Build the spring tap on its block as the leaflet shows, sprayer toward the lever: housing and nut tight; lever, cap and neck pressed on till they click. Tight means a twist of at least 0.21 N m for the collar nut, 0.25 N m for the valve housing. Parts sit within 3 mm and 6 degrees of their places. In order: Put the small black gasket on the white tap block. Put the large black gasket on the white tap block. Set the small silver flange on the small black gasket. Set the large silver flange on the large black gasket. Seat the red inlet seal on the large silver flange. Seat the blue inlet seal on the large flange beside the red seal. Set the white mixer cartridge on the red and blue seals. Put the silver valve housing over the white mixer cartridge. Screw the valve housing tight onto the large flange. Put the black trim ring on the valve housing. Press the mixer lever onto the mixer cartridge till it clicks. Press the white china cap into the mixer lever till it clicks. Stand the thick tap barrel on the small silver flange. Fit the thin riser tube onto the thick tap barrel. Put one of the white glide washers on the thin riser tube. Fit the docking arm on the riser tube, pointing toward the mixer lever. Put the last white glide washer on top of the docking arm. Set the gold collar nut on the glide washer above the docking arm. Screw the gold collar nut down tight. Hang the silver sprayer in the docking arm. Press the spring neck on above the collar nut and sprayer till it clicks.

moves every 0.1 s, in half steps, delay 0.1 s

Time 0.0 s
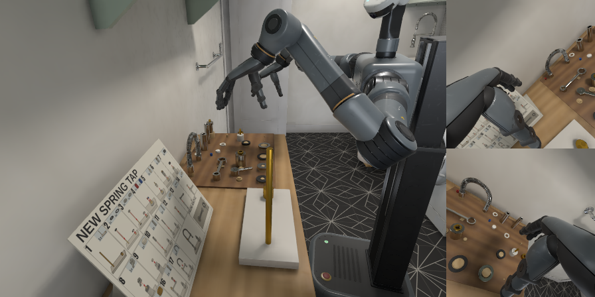C525 R545573539500600500406500533096t517487622i529606624m506607625r482607621e608553609 L513553436500600500594500467096t517513622i529394623m506393625r482393621e585564380

hold
R500496500 L500496500
R500486500e500486500 L500486500e500486500
R500474500e500472500 L500474500e500474500
R502462500e500464500 L502462500e500464500
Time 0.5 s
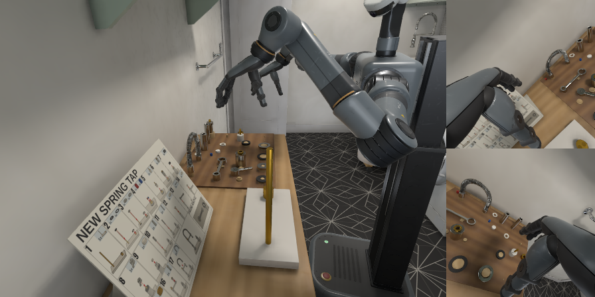C525 R545570539500600500406500533096t517487622i529606624m506607625r482607621e608550609 L512549436500600500594500467096t517513622i529394623m506393625r482393621e585561380

R502452500e498458500 L502452500e498456500
R500454500e498460500 L500454500e498456500
R500468502e500470500 L500468500e500468500
R500468500e500468500 L500468500e502468500
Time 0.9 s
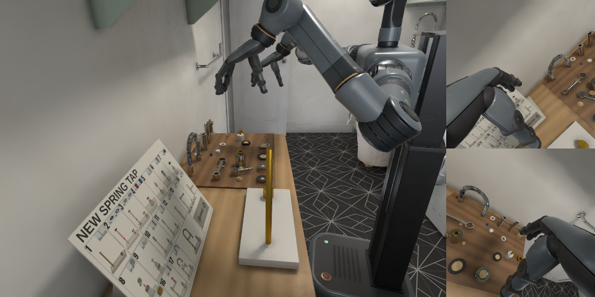C525 R545561539500600500406500533096t517487622i529606623m506607625r482607621e608542609 L513540436500600500594500467096t517513622i529394623m506393625r482393621e584552380

R500460500e500460500 L500460500e500460500
R500460500e500460500 L500460500e500460500
R502462500e500462500 L502462500e500462500
R500462500e500462500 L502462500e500462500
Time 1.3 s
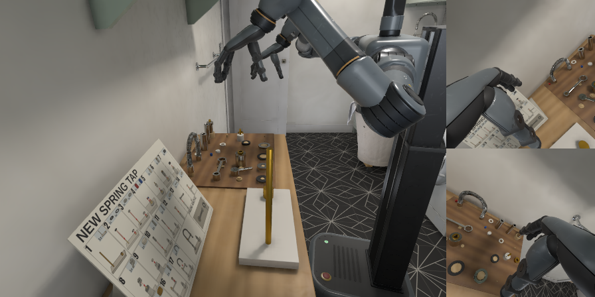C525 R545552539500600500406500533096t517487622i529606623m506607625r482607621e608533609 L513531436500600500594500467096t517513622i529394623m506393625r482393621e584543380

R500464500e500464500 L500464500e500464500
R500466500e500466500 L500464500e500466500
R500466500e500464500 L500464500e500466500
R500464500e500462500 L500464500e500464500
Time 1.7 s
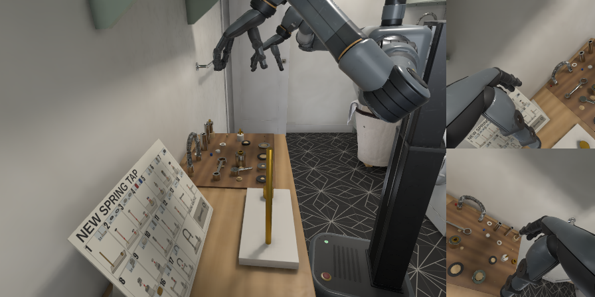C525 R545544539500600500406500533096t517487622i529606623m506607625r482607621e608525609 L513523436500600500594500467096t517513622i529394623m506393625r482393621e584535380

R502464500e500464500 L500466500e500466500
R502466500e500466500 L500466500e500466500
R500470500e502468500 L500470500e502470500
R500480500e502474500 L500480500e504478499
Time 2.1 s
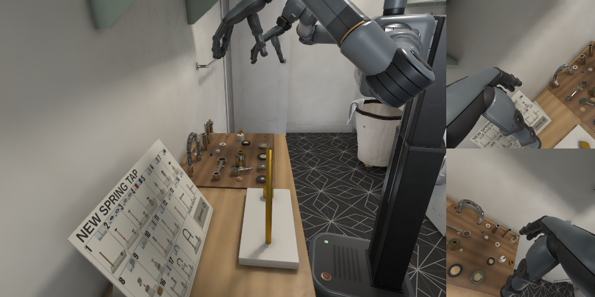C525 R545537539500600500406500533096t517487622i529606623m506607625r482607621e608517609 L513516436500600500594500467096t517513622i529394623m506393625r482393621e584528381

Re500488500
hold
hold
hold
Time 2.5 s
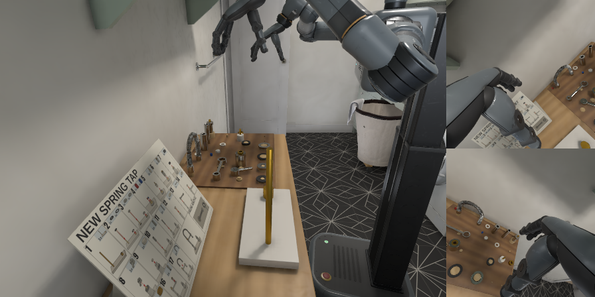C525 R545536539500600500406500533096t517487622i529606623m506607625r482607621e608516609 L513515436500600500594500467096t517513622i529394623m506393625r482393621e585527380

hold
L502498500 B498500500
B489500500
B475500500
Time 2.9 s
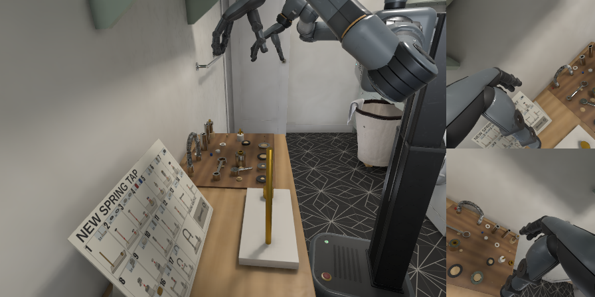C525 R546536539501600500406501533096t517487622i529606623m506607625r482607621e610516609 L513516436501600500594499467096t517513622i529394623m506393625r482393621e587527380

B461500500
B450500500
B445500501
B445500501
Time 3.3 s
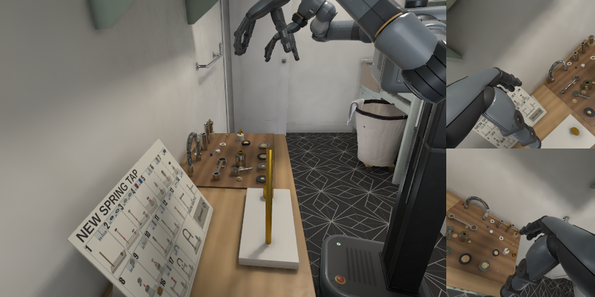C525 R566536531500600500406500533096t517487622i529606623m506607625r482607621e629516602 L534515428500600500594500467096t517513622i529394623m506393625r482393621e606527373

B451500500
B461500500
B476500500
B491500501
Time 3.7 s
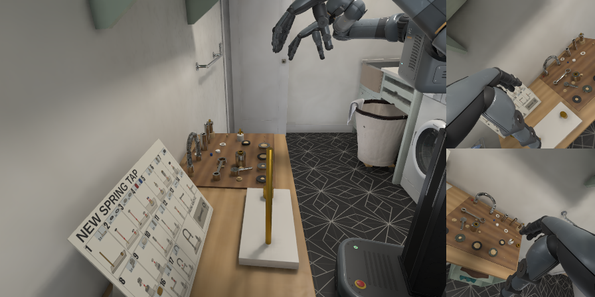C525 R583535525500600500406500533096t517487622i529606623m506607625r482607621e645516596 L551515422500600500594500467096t517513622i529394623m506393625r482393621e622527367

B499500506
B501500515
B501500527
R503498495 L506498493 B500500538
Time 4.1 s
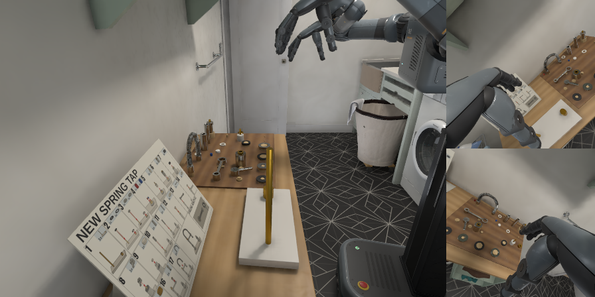C525 R579536522501600500404501529096t517487622i529606623m506607625r482607621e641516594 L552515418501600500596499471096t517513622i529394623m506393625r482393621e627527364

B500500547
B500500555
B500500561
R496500500 L497500501 B500500567
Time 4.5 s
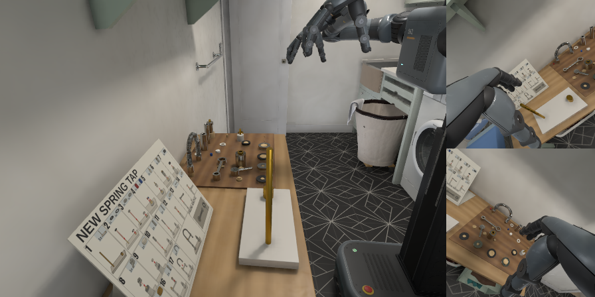C525 R575536502500600500401500513096t517487622i529606623m506607625r482607621e622516584 L565515395500600500599500487096t517513622i529394623m506393625r482393621e647527356

L500500500 B500500571
B500500575
B500500578
B500500580
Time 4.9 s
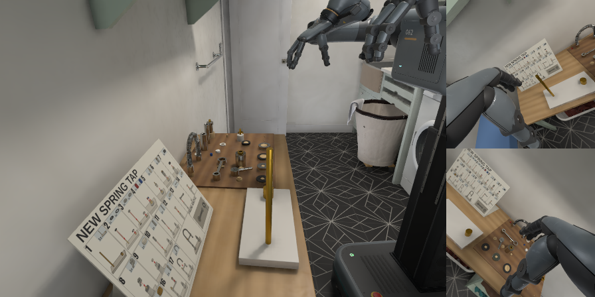C525 R572536475500600500400500491096t517487622i529606623m506607625r482607621e600516566 L587515368500600500600500509096t517513622i529394623m506393625r482393621e675527349

B500500579
B500500576
B500500572
R501500502 B500500567
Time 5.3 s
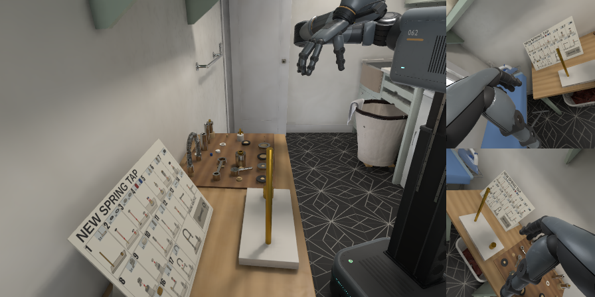C525 R576536447500600500405500468096t517487622i529606623m506607625r482607621e582516542 L615515347500600500595500533096t517513622i529394623m506393625r482393621e706527349

B500500561
B500500554
B500500546
R499500503 B500500536
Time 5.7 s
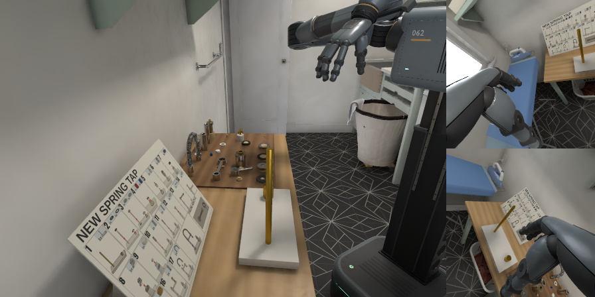C525 R583536428500600501412500452096t517487622i529606623m506607625r482607621e573516522 L639515336500600500588500548096t517513622i529394623m506393625r482393621e728527353

L496498502 B500500526
R497500504 B500500516
R495500504 L495498504
R497500503 L497500503 B508500500
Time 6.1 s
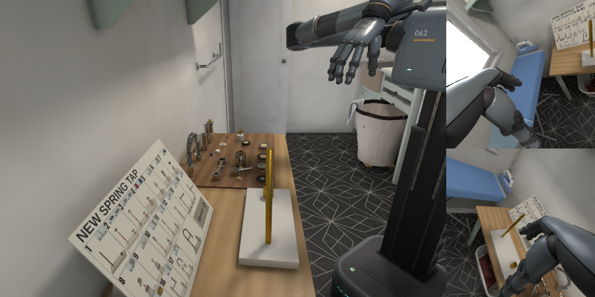C525 R586536423500600501415500447096t517487622i529606623m506607625r482607621e570516516 L647515333500600500585500553096t517513622i529394623m506393625r482393621e735527355

B523500499
B537500500
B547500500
B553500500
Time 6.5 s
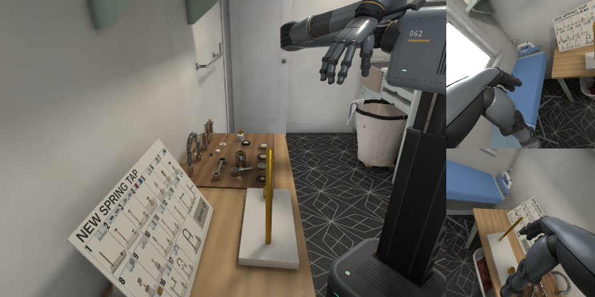C525 R574536416500600500415500447096t517487622i529606623m506607625r482607621e558516509 L635515327500600500585500553096t517513622i529394623m506393625r482393621e722527348

B552500500
B546500500
B535500500
B521500500
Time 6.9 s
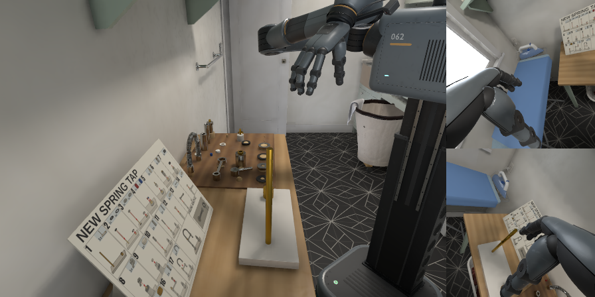C525 R555536404501600501415501447096t517487622i529606623m506607625r482607621e541516498 L615516315501600500585499553096t517513622i529394623m506393625r482393621e705527337

hold
hold
hold
hold
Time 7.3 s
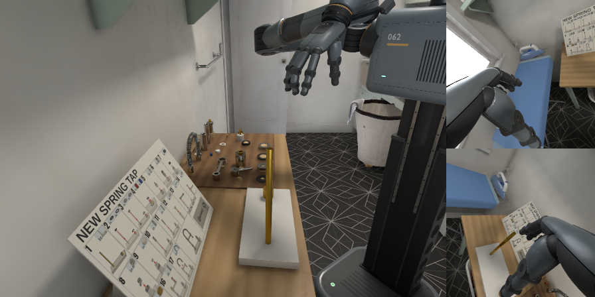C525 R555536404500600500415500447096t517487622i529606623m506607625r482607621e539516497 L616515315500600500585500553096t517513622i529394623m506393625r482393621e703527336

hold
hold
hold
hold
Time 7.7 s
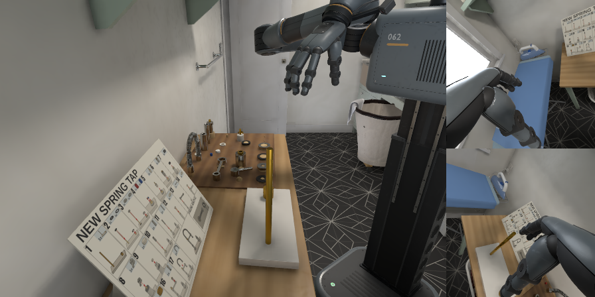C525 R554536403500600501415501447096t517487622i529606623m506607625r482607621e539516497 L615515314500600500585500553096t517513622i529394623m506393625r482393621e703527336

hold
hold
E496500
E479501
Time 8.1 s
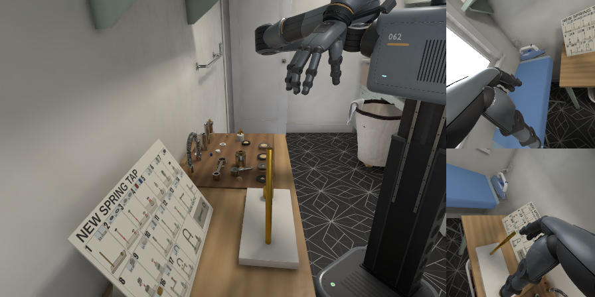C525 R555536404500600500415500447096t517487622i529606623m506607625r482607621e539516497 L615515314500600500585500553096t517513622i529394623m506393625r482393621e703527336

E451501
E419502
E390503
E367504
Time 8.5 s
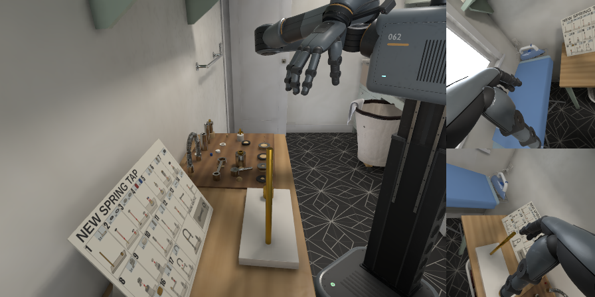C525 R555536403500600500415500447096t517487622i529606623m506607625r482607621e539516497 L615515314500600500585500553096t517513622i529394623m506393625r482393621e703527336

E354505
E350505
E357504
E373504
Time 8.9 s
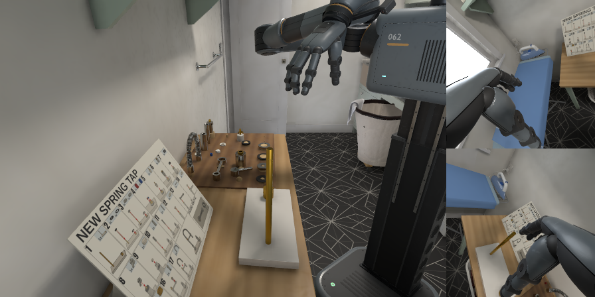C525 R555536403500600500415500447096t517487622i529606623m506607625r482607621e539516497 L615515314500600500585500553096t517513622i529394623m506393625r482393621e703527336

E399503
E431502
hold
hold
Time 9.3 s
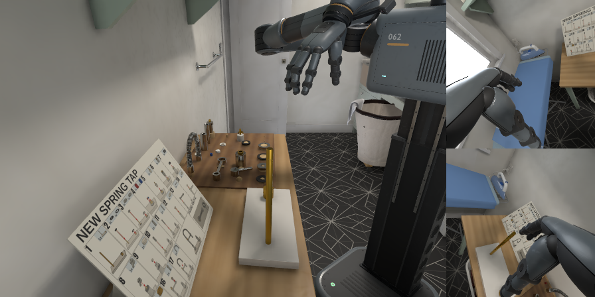C525 R555536403500600500415500447096t517487622i529606623m506607625r482607621e539516497 L615515314500600500585500553096t517513622i529394623m506393625r482393621e703527336

hold
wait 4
Rm500499500
Rm500488501r501494501
Rm500457489r503467498
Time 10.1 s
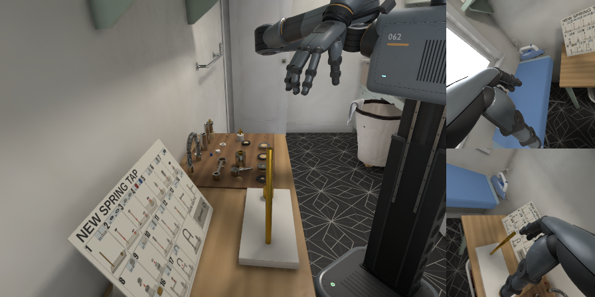C525 R555536403500600500415500447096t517487622i529606623m506605625r482606621e539516497 L615515314500600500585500553096t517513622i529394623m506393625r482393621e703527336

Ri500499500m500441465r505439475
Rm500454455r504443454
Rm500477464r502467450
Rr500490471
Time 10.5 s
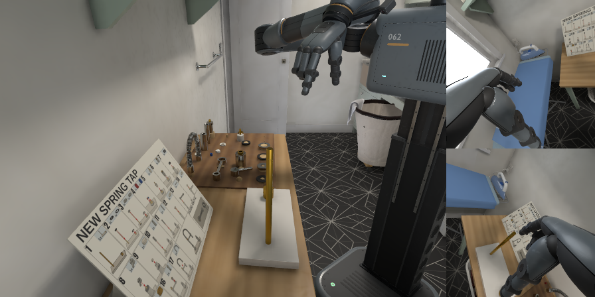C525 R555536403500600500415500447072t517487622i529605624m506546583r487541581e539516497 L615515314500600500585500553096t517513622i529394623m506393625r482393621e703527336

Rm500498493r500498490
Rm500500495r500500495
R496506503500504500500t500505501i499490501 L490502502500504500500
R487520509498510498500t500510502i498485502 L472508503500510500500
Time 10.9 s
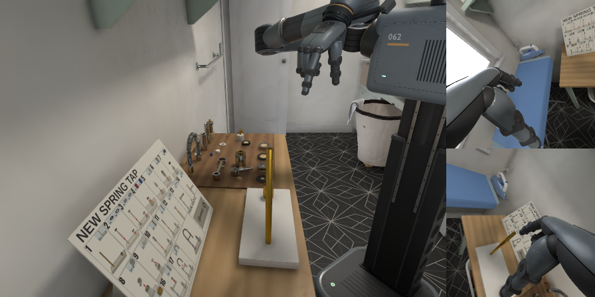C525 R554536404500600500414500448070t517488622i529603624m506544575r487540568e539516497 L614515314500600500585500552096t517513622i529394623m506393625r482393621e703526336

R474538515495518497500t500511501i499484501 L448516504500518500500
R462554524495526497500t500512500i500494500 L424522507500528500500
R454564527495532497500t500511500i500496500 L408526510498534502500
R452568527493534497500t500504500i500496500 L402528511498536502500
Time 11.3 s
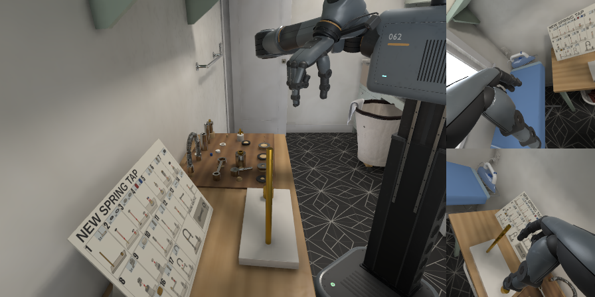C525 R547547408502600497406501465048t517502623i527589625m506544575r487540567e540521504 L599520316501600500594499534096t517513622i529394623m506393625r482393621e698519333

R455570529493534497500t500514501i498483499m500500498r500500498 L402528509500536502500
R455572529494534499500t500503500i500498500m500499500r500500499 L400528507500536502500
R453570529492536500500t500501500e512524528 L398530509499538504500
R451570530492536500500m500500501r500500501e512522528 L398530511499538504500
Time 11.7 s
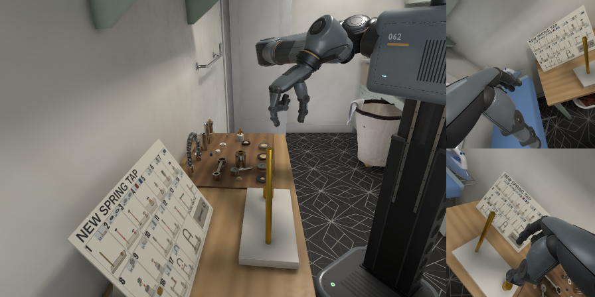C525 R537563414502600490400501491038t517509624i527583625m506543574r487540566e543528511 L578526317500600500600500507096t517513622i529394623m506393625r482393621e680521328

R455570531492534500500e513528524 L398530511498536502500
R460570534494534501500i500501500e512528522 L401528513498536502500
R467570541494536501500e513524524 L401528513498536502500
R480570547492536502500 L404528510498536502500
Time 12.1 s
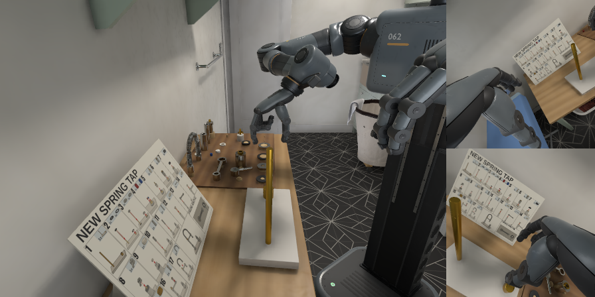C525 R527579422499599485402501518042t517506624i527586625m506544575r487540567e545534516 L556532319499600501598501480096t517513622i529394623m506393625r482393621e657524329

R493572556492534502500 L414524508498532500500
R505570566493534503500 L434518507498524500500
R516570574493534503500 L458512506498516502500
R523568575494534503500 L485504505
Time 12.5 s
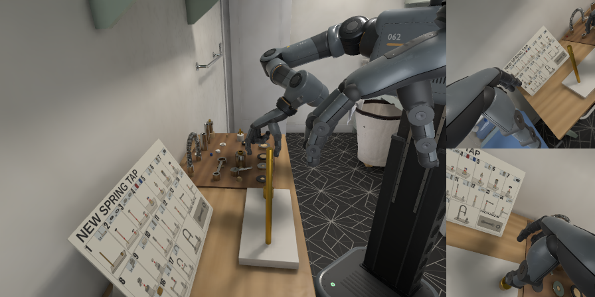C525 R527595436492598480410502543042t517506624i527586625m506544575r487540567e551540526 L541537320499600501592501461096t517513622i529394623m506393625r482393621e640523335

R525568575494534503500e528514539 L498498502
R525570575495534505500
R520570573495534505500 L500502498500500500500
R518570574495532505500
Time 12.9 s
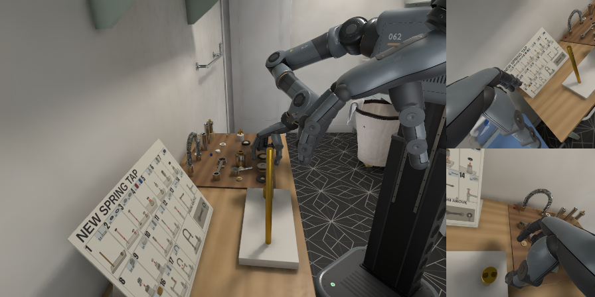C525 R532610452483596478424501565042t517506624i527586625m506544575r487540567e558544534 L541537320499600500592501461096t517513622i529394623m506393625r482393621e639523335

R521570575495532505500
R522566571495532505500e543530531
R518558564497528505500e553540531
R516546550498522502500e550538525
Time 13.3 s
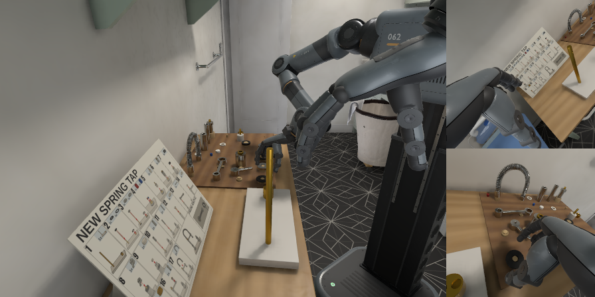C525 R536624468475595480441502581042t517506624i527586625m506544575r487540567e568550542 L540537320499600500592501461096t517513622i529394623m506393625r482393621e639523335

R510530533498514502500e536524516
R502512512500506502500e517514505 L500500500
R500502502e504504499
hold
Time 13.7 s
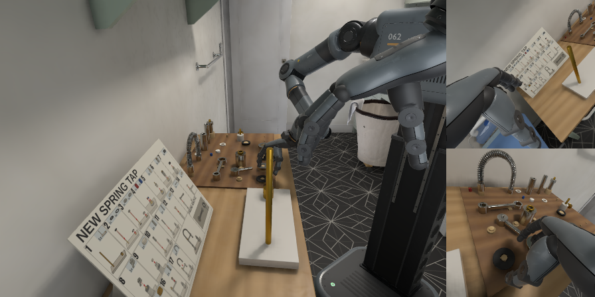C525 R538628472473594481447502585042t517506624i527586625m506544575r487540567e573553543 L540537320499600500592501461096t517513622i529394623m506393625r482393621e639523335

R500500500
R498506498
R493514495e511520496
R486524492500502500500e521534492
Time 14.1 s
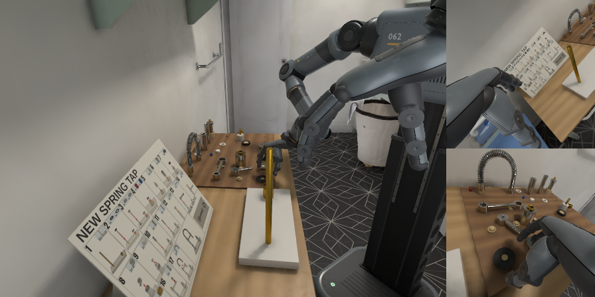C525 R537630472473594481447502585042t517506624i527586625m506544575r487540567e573555543 L541537320499600500592501461096t517513622i529394623m506393625r482393621e639523335

R482534493e524540487
R482534491e520534486
R488526492500500498500e516526487
R493516495e511516492
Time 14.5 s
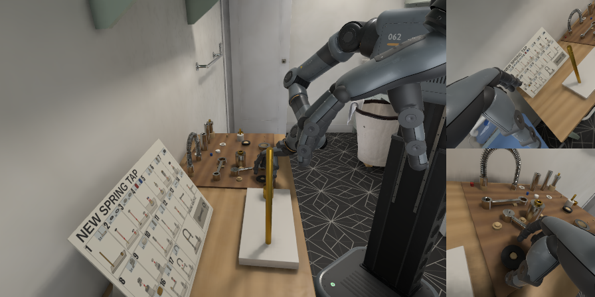C525 R533637470474595482447502585042t517506624i527586625m506544575r487540567e578563540 L540537320499600500592501461096t517513622i529394623m506393625r482393621e639523335

hold
R500502500
hold
Rt500504500i500496500
hold
Ri500495500
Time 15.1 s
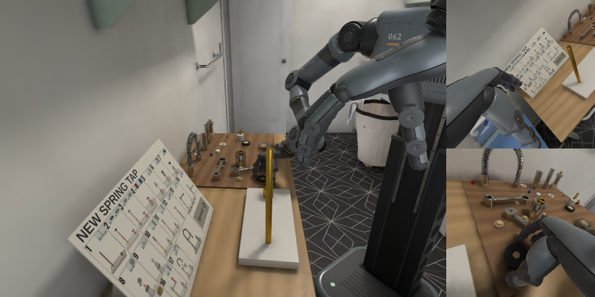C525 R533638469474595481447502585041t517507624i527584625m506544575r487540567e578563540 L541537320499600500592501461096t517513622i529394623m506393625r482393621e639523335

Ri500495500
Ri500495500
Rt500503500i500495500
Rt500499500i500495500
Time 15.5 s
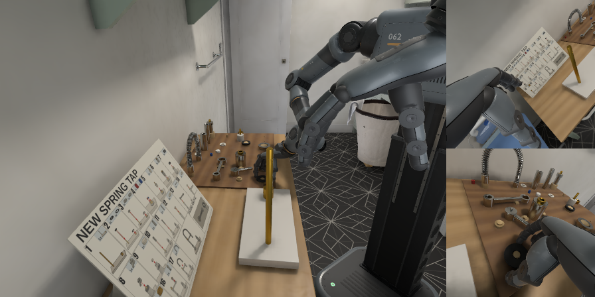C525 R533638469474595481447502585037t517508624i526578625m506544575r487540567e578563540 L541537320499600500592501461096t517513622i529394623m506393625r482393621e639523335

Ri500495500
Rt500501500i500499500
Rt500505500i500496499m500500499r500500499
Rt500510500i499492498m500500497r500500497
R500500500t500515499i499487497
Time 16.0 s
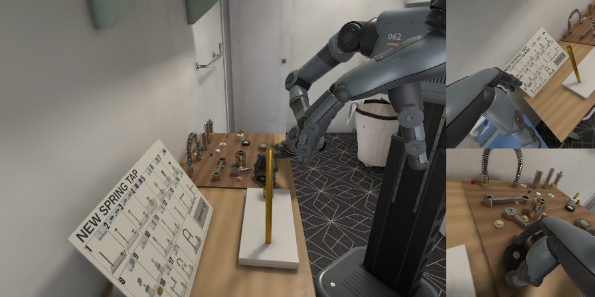C525 R533638470474595481447502585034t517509624i526574625m506544574r487540566e578563540 L541537320499600500592501461096t517513622i529394623m506393625r482393621e639523335

Rm500500497r500500497
Rt500513499i499486498m500500497r500500497
Rm500500497r500500497
Ri499486497m500500497r500500497
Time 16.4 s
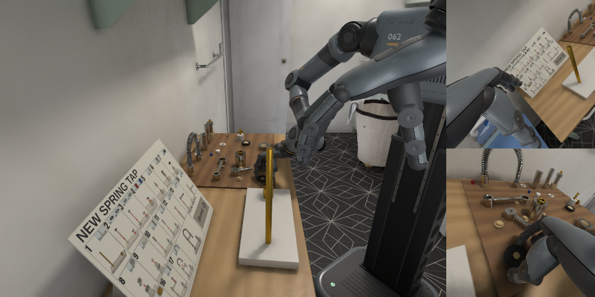C525 R533637470474595481448502585029t517514624i526573625m506544570r487541562e578563540 L540537320499600500592501461096t517513622i529394623m506393625r482393621e639523335

Rm500500497r500500497
hold
Rm500500497r500501497
hold
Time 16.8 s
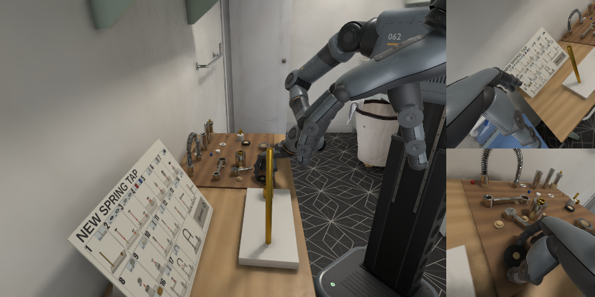C525 R533637470474595481448502585029t517514624i526573625m506544567r487541559e578563540 L540537320499600500592501461096t517513622i529394623m506393625r482393621e639523335

hold
R502482498t501512499m500501498r500501499e509506502
R501460494502496502500e515506505
R497440474500488502500
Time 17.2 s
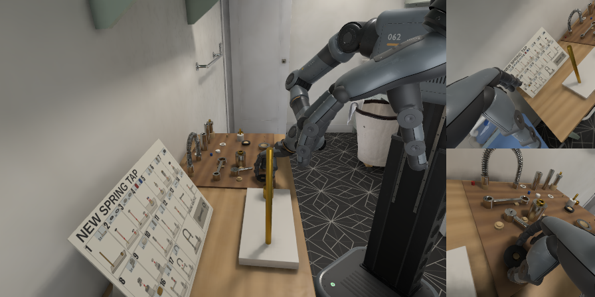C525 R533633469474595481447502584029t516513624i526572625m506545564r487542557e580564540 L540537320499600500592501461096t517513622i529394623m506393625r482393621e639523335

R493430452500480500500
R490424439500474500500
R489420431500470500500
R489420431500468500500e459484477
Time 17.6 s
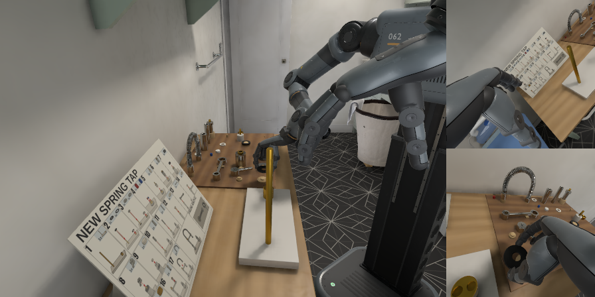C525 R531617456478595477432502573029t516513624i526572625m506545564r486542557e575562537 L540537320499600500592501461096t517513622i529394623m506393625r482393621e640523335

R489420433500468502500t503513498r500501500e457482476
R491420434500470502500e460484471
R491420432500470500500
R491420431498468498500e455474466
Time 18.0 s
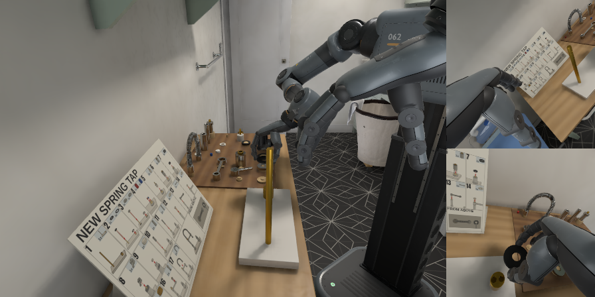C525 R529599441483595472416501554029t516513623i526572625m506545564r486543557e565559531 L541537320499600500592501461096t517513622i529394623m506393625r482393621e639523335

R489420431498468498500e454470464
R489418431500468500500e458474459
R491420431500470500500e461476457
R489418431498470500500
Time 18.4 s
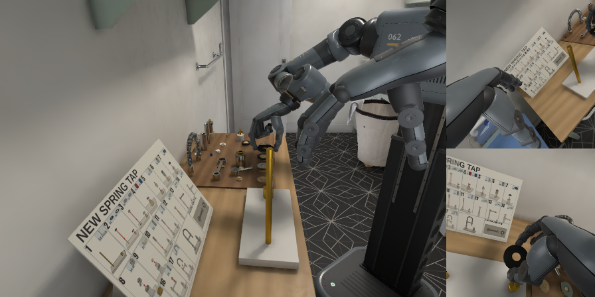C525 R527581425491595469406502533029t516513623i526572625m506545564r486543557e556553522 L540537320499600500592501461096t517513622i529394623m506393625r482393621e639523335

R489418431498468500500
R491422431500468500500
R490426429500468500500
R489440423498466500500
